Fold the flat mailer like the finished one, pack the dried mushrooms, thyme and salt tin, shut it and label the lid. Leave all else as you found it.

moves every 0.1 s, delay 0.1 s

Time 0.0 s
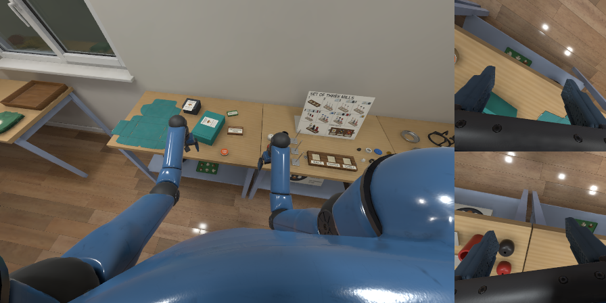C557 R557689348500600500402500479094e552653272 L444686370500600500402500478094e445635291 E488557

hold
R500502500 L500502500
R500508500e500508500 L500508500e500508500
R500513500e500515500 L500513500e500515500
R500512500e500514500 L500512499e500515500
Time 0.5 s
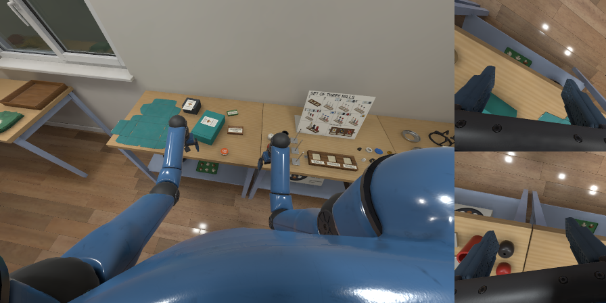C557 R557689348500600500402500479094e552653272 L444686371500600500402500478094e445635291 E488557

R500505500e500507500 L500505500e500507500
hold
hold
hold
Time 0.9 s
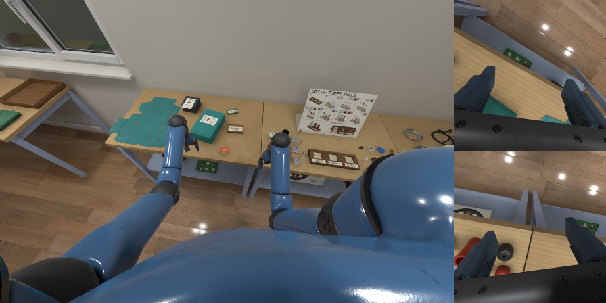C557 R557689348500600500402500479094e552653272 L444686370500600500402500478094e445635291 E488557

hold
E501500
E514498
E534494
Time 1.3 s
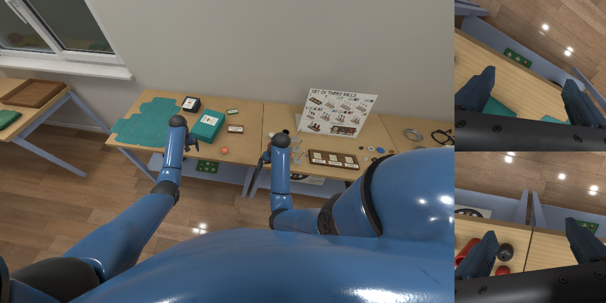C557 R558689348500600500402500480094e553653271 L446686371500600500402500480094e446635291 E489557

E549491
E545492
hold
hold
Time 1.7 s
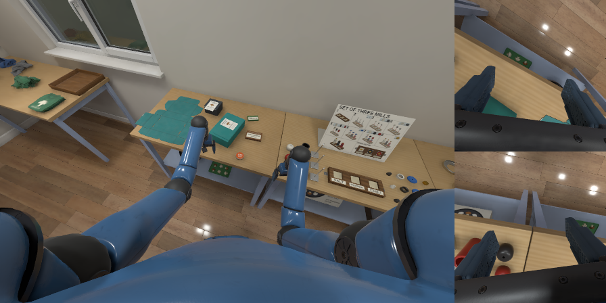C555 R578689335500600500400500498094e558654261 L472686378500600500400500498094e457636300 E499555

hold
hold
hold
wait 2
R484500505501488499491 L489503490506500500460
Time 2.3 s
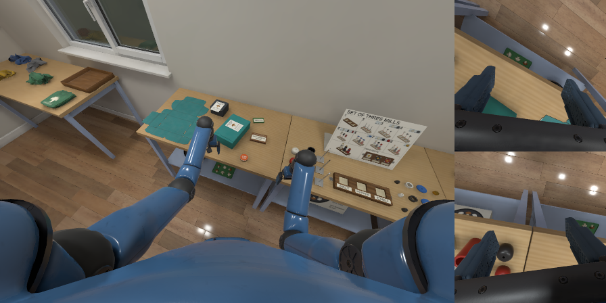C555 R579689334500600500400500499094e559654260 L474686379500600500400500499094e458636301 E500555

R468500509503475497482 L478506480512500500460
R461499509503471497500 L473506475513500500460
R460498509503471497473 L474504476512500500460
R462499510503471497500 L484503485508500500460
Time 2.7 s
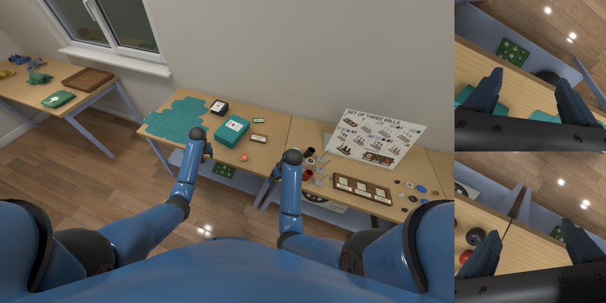C555 R564689338504600505409505460070e556654259 L464689369500598518400500499060e453648281 E500555

R463500511503471497488 L495502496503500500460
R464500512503471498500 L501501501500500500460
R464501512503471498491 L502500501499500500469
R463500512503472497500
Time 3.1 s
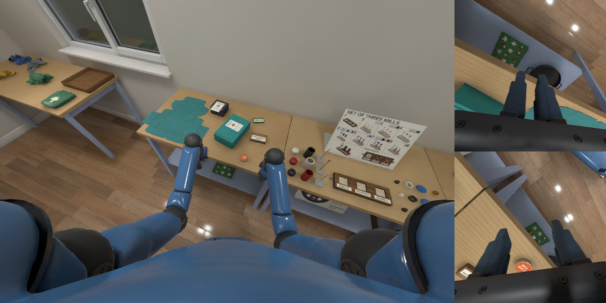C555 R547689342504599512436512424049e553654259 L463689368500598521400500499002e452649278 E500555

R461499510503472497490
R461499509503471498500 L499500499
R462499509503471498491
R463499511504471498500
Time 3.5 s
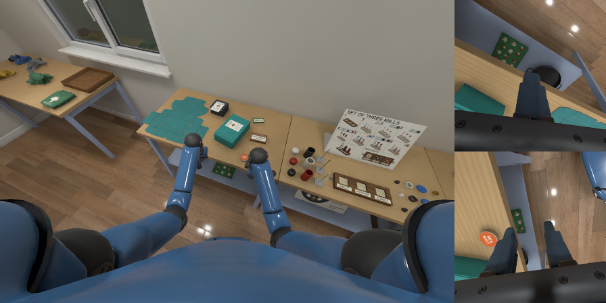C555 R530689347503598518475518405030e550653263 L463689368500598520400500499000e452649279 E500555

R466500510503473498500
R479500506502484498500
hold
R500499500
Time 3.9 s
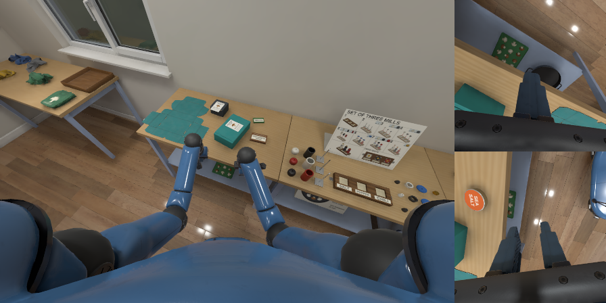C555 R520689350501598521501521402030e548653265 L463689368500598520400500499000e452649278 E500555

R501499499500500501500
hold
hold
hold
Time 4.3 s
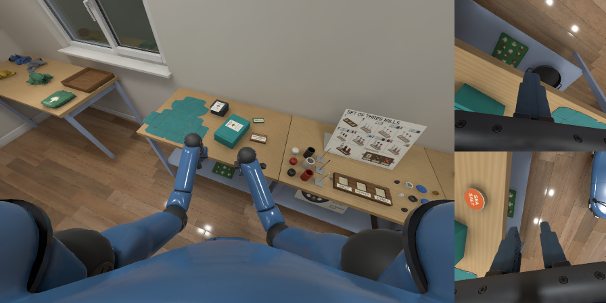C555 R520689350500598521501521402030e548653265 L463689368500598520400500499000e452649279 E500555

B501503499
R500500500 B504507498
B507512497
B509517495
L498501502500500500500 B512522494
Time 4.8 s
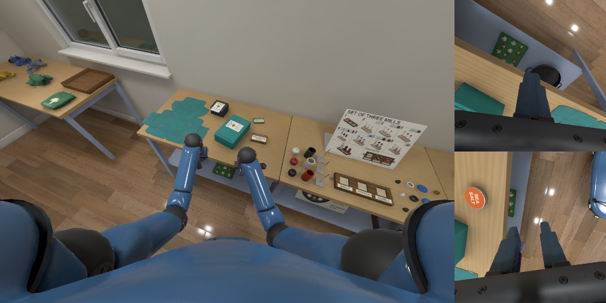C555 R520689350499598521501521402030e546653266 L462689368500598521400500499000e450649280 E500555

B515526493
B517531491
B519535489
L499500500 B521538489
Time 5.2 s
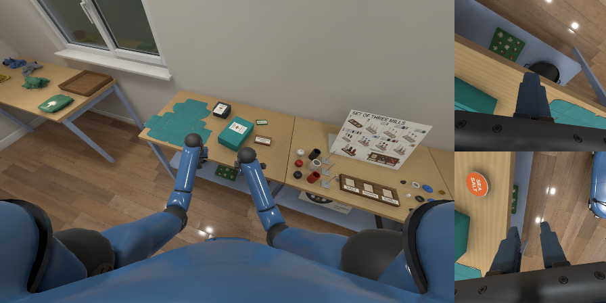C555 R520689350500598521501521402030e545653266 L463689368500598521400500499000e450649280 E500555

B524542488
B526546487
B528549486
B529552485
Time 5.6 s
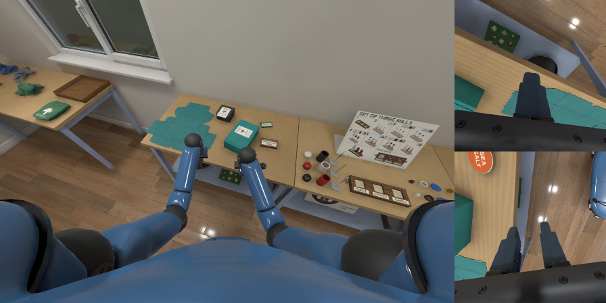C555 R520689350500598521501521402030e545653267 L463689368500598521400500499000e449649281 E500555

B531555484
B532557483
B533559483
B534561483
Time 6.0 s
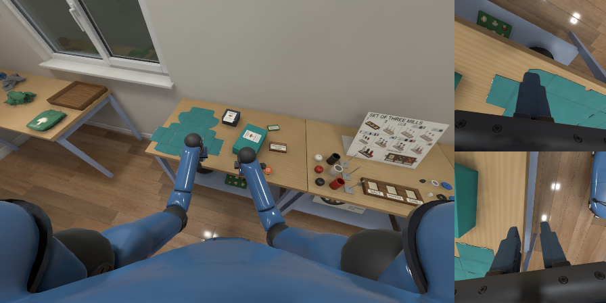C555 R520689350500598521501521402030e545653267 L463689368500598521400500499000e449649281 E500555

B535562483
B535562482
B535563481
B536563481
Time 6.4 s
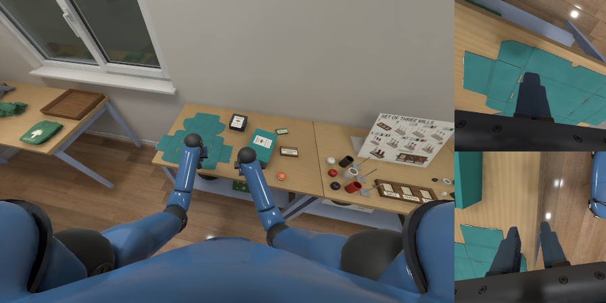C555 R521689350500598521501521402030e545653267 L463689368500598521400500499000e449649281 E500555

B536563482
B535562483
B534561482
B533560482
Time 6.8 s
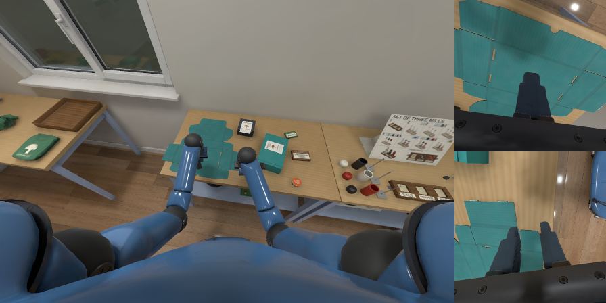C555 R520689350500598521501521402030e545653267 L463689368500598521400500499000e449649281 E500555

B533558483
B532556484
B530553485
B528551486
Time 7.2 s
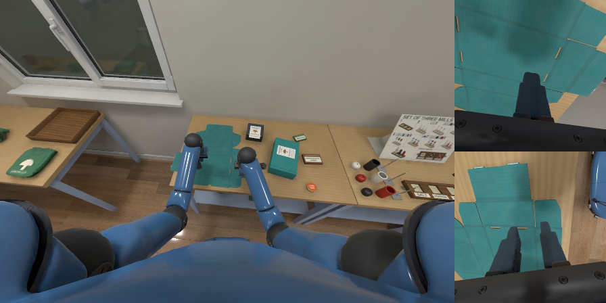C555 R521689350500598521501521402030e546653266 L463689368500598521400500499000e450649280 E500555

B526548486
B525544487
B523540488
B520537490
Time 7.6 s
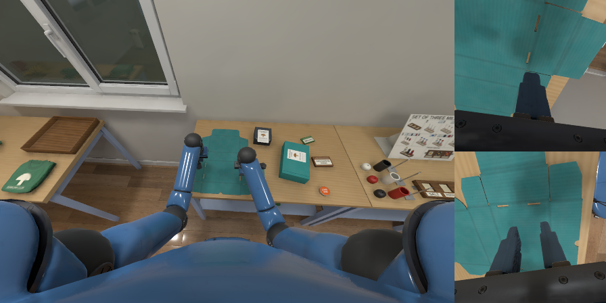C555 R521689350500598521501521402030e547653266 L463689368500598521400500499000e451649280 E500555

B518533491
B516528492
B513524493
B510519494
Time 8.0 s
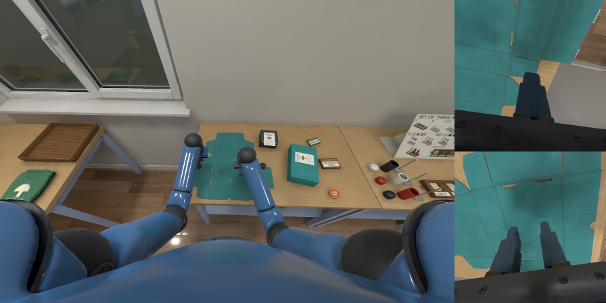C555 R521689350500598521501521402030e547653265 L463689368500598520400500499000e452649279 E500555

B508514496
B505510497
B503505499
hold
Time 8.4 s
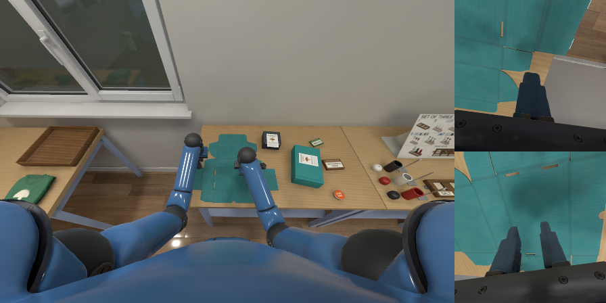C555 R521689350500598521501521402030e548653265 L463689368500598520400500499000e452649278 E500555

hold
hold
hold
hold
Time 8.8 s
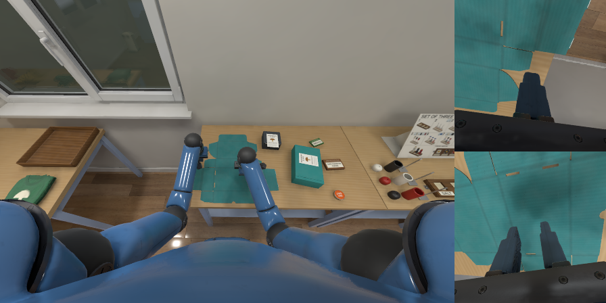C555 R520689350500598521501521402030e547653265 L463689368500598521400500499000e452649279 E500555

R499503501499500500500 L498503501499500500500
R498520506496500500500 L496517508496501501500
R496537512493500500500 L493531516493503501500
R496545515491500500500 L491538520491504502500
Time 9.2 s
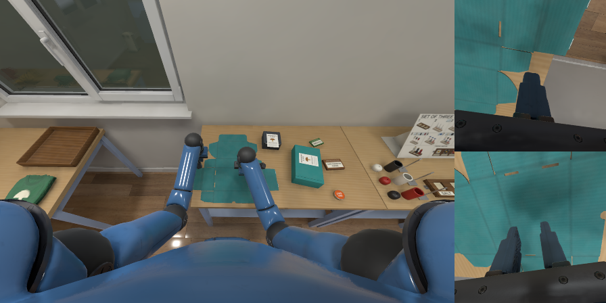C555 R520695352500599517501517401030e547652270 L462694371499599516400499501000e452646285 E500555

R496545516491501500500 L490539520491503502500
R496540513493501500500 L492534517493503502500
R496534510494500500500 L493529514494503501500
R497529508495500500500 L494523511495502501500
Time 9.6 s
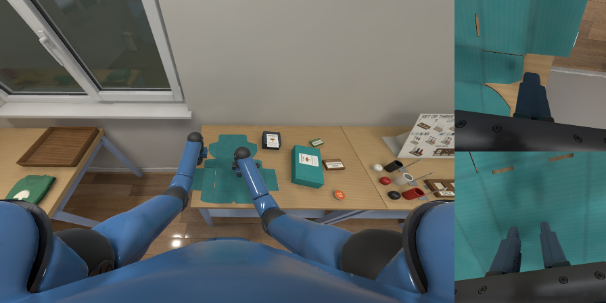C555 R518714357500600504500504400030e543647280 L458711378497600504400497506000e452637299 E500555

R499521504 L497511505
R500515500499500501500 L499503500499500500500
R501512497
R501510496
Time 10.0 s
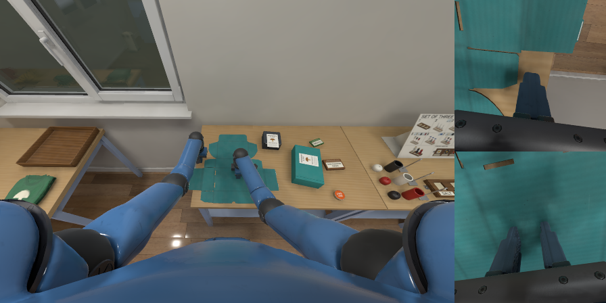C555 R517723360500600500500500400029e542645286 L457715381497600500400497507000e452633305 E500555

R502511496
hold
hold
hold
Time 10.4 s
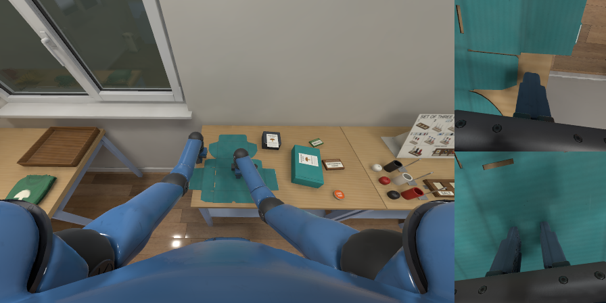C555 R518723360499600501500501400029e542645287 L457715381497600500400497507000e452633305 E500555

hold
hold
L501500502
L502501503
hold
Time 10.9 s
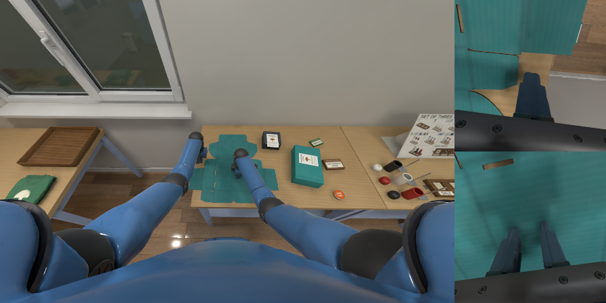C555 R518723361499600501500501400029e542645287 L457715382497600500400497507000e453633306 E500555

hold
L501512502
L501522503
R502512496 L501520502
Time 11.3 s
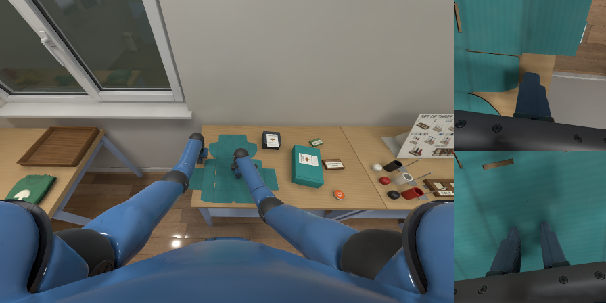C555 R518723361499600501500501400029e542645287 L457720382497600500400497507000e453630309 E500555

L502513502
L503507501
L504503501
L504501502
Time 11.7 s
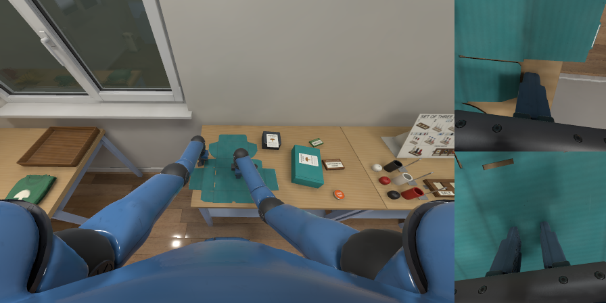C555 R518723361499600501500501400029e542645287 L458723382497600500400497507000e454627312 E500555

L505501502
L504500502
L503499502
L503497502500501500500
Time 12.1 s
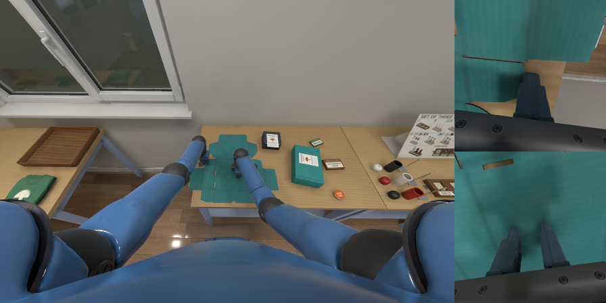C555 R518723361500600501500501400029e542645287 L459723382497600500400497507000e454626312 E500555

L503495502501501500500
L503496502506500499500
L503498502511500499500
L503499501513500499500
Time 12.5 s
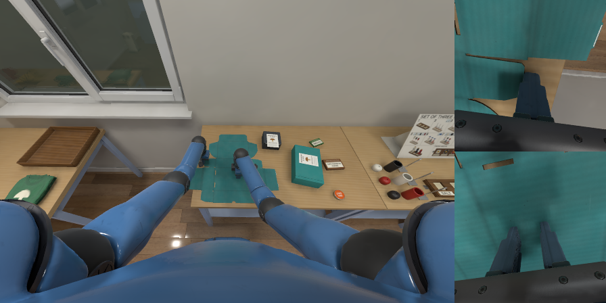C555 R518723361499600501500501400029e542645287 L459721382496600509400496507000e454635303 E500555

L503499501513499498500
L503499500508493499500
L503499500502487499500
L504496500500490499500
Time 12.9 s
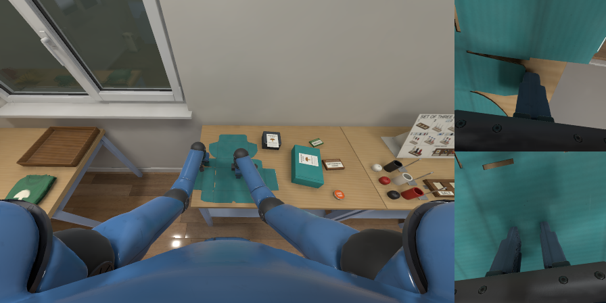C555 R518723361500600501500501400029e542645287 L460720382495598521400496496000e453642294 E500555

L505493501
L507490501
L510486501499501499500
L518483501498503498500
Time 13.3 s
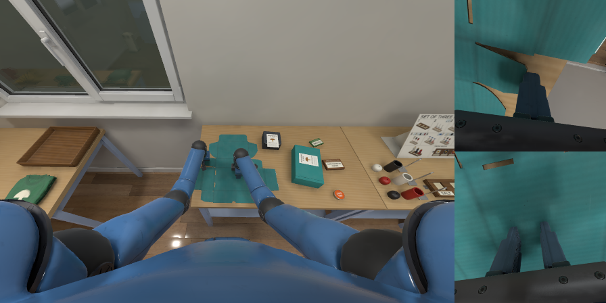C555 R518723361500600501500501400029e543645287 L462715382495598521400496493000e454642292 E500555

L526481501497505497500
L533486501497505497500
L536495501497504497500
L536501502497502499500
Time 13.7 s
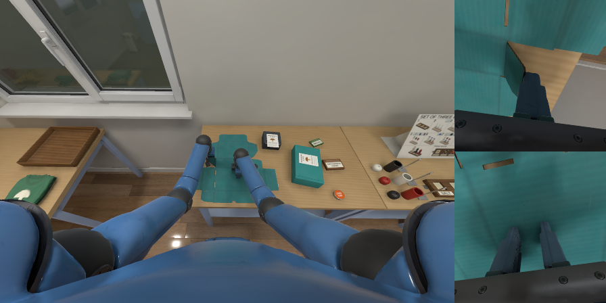C555 R518723361499600501500501400029e542645287 L473709382499599517400499500000e458641295 E500555

L534504502497501499500
L530511501
L526518501499500500500
L522524501
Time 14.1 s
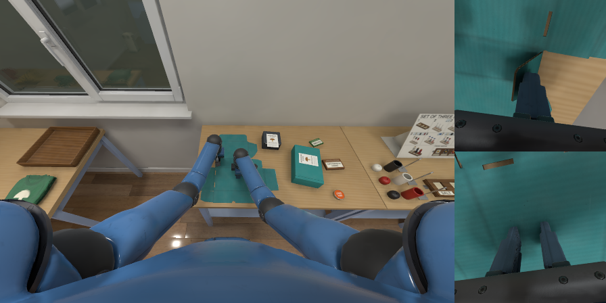C555 R518723361499600501500501400029e542645287 L487713382500599514400500501000e464636300 E500555

L516527502
L508518502
L502503502
L499484501
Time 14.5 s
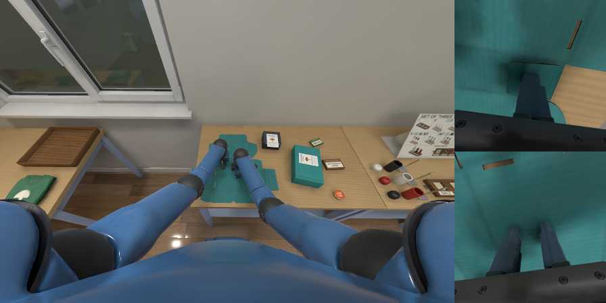C555 R517723360499600501500501400029e542645287 L491719382500599514400500501000e467632303 E500555

L496468501
L493461501
L490462498499502500500
L488474482498512501500
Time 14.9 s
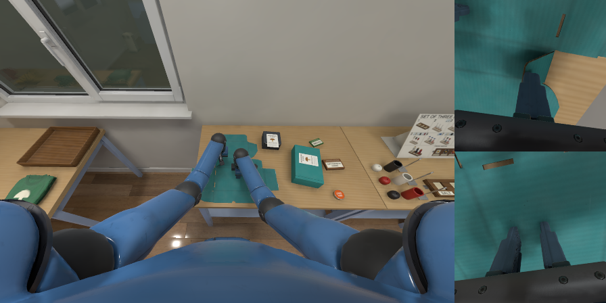C555 R518723361499600501500501400029e542645287 L488703381500599514400500502000e464638297 E500555

L488487464498522501500
L491495454497527501500
L494498451497528502500
L499502451497529502500
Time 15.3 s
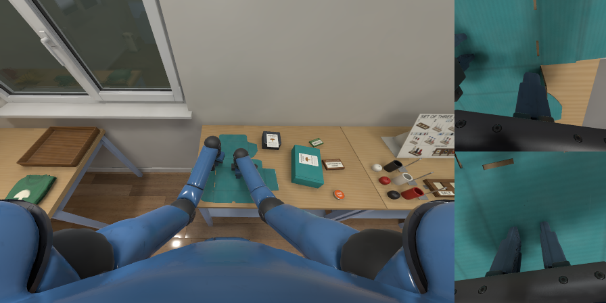C555 R518723361499600501500501400029e542645287 L484699362503599511408499538000e458648281 E500555

L504506452496529502500
L507508453496528502500
L508509453497528502500
L510512454497528502500
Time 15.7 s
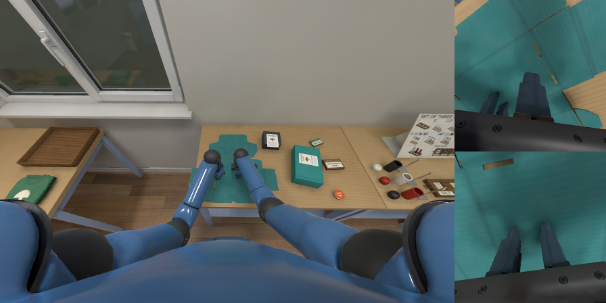C555 R518723361499600501500501400029e542645287 L487702340503600505432498574000e455653264 E500555

L513514456496527501500
L518517459496527501500
L522519463497528501500
L524521464497528502500
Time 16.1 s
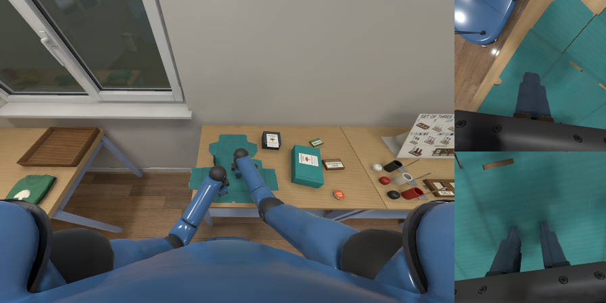C555 R518723361499600501500501400029e542645287 L495709322502600500469501595000e452655254 E500555

L522520466497525502500
L514512480498515500500
L504505495
hold
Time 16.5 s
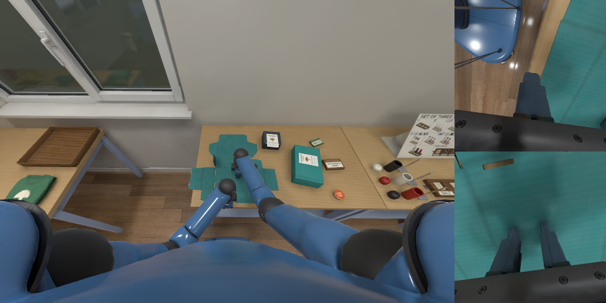C555 R518723361499600501500501400029e542645287 L501714312500600497493503600000e451655251 E500555

L500500502500500500500
L501500502
L501503502
L501514504
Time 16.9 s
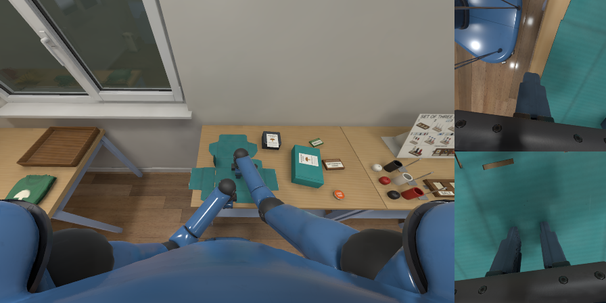C555 R518723361499600501500501400029e542645287 L501715312500600497493503600000e451655251 E500555

L500524506
L500522505
L500514504
L500506504
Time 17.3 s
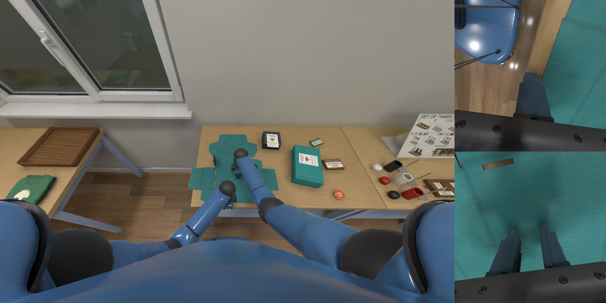C555 R518723360499600501500501400029e542645287 L501723313500600497493503600000e452655253 E500555

L501502505
L501501507
L500500508
L500500507
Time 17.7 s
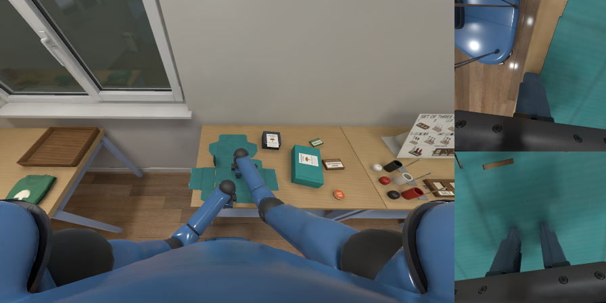C555 R518723361499600501500501400029e542645287 L501724315500600496493504600000e453655254 E500555

L500499507
L500496506
L501494506501499499500
L501494506501499494500
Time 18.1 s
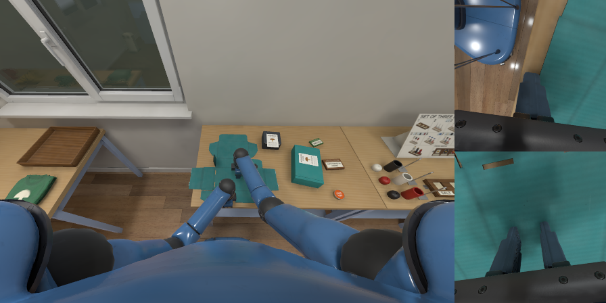C555 R518723361499600501499501400029e542645287 L501722315500600496493504600000e453655254 E500555

L501496506502500489500
L501497506502500486500
L501498506502500487500
L501498506502507492500
